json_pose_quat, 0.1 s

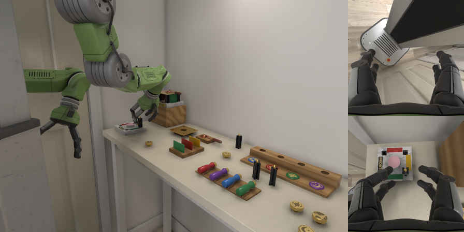R 504 -100 70, 33 49 -80, 83 -56 0, 54, tips 18 -35 147, 18 35 147, -18 34 147, -18 -34 146. L 115 30 50, -53 2 -85, -65 64 42, 126, tips 18 74 147, 18 -74 147, -18 -74 147, -18 74 147. Base. Camera -425 -572 370, 91 31 -27, 32 -95 1
{"right": {"position": [0.504, -0.100, 0.070], "rotation": [0.147, -0.839, -0.446, -0.276], "gripper": 0.054, "thumb": [0.018, -0.035, 0.147], "index": [0.018, 0.035, 0.147], "middle": [-0.018, 0.034, 0.147], "ring": [-0.018, -0.034, 0.146]}, "left": {"position": [0.115, 0.030, 0.050], "rotation": [0.244, 0.407, -0.871, -0.124], "gripper": 0.126, "thumb": [0.018, 0.074, 0.147], "index": [0.018, -0.074, 0.147], "middle": [-0.018, -0.074, 0.147], "ring": [-0.018, 0.074, 0.147]}, "base": [0.000, 0.000, 0.000]}

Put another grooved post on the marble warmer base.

{"right": {"position": [0.504, -0.134, 0.086], "rotation": [0.129, -0.864, -0.398, -0.280], "thumb": [0.018, -0.035, 0.146]}}
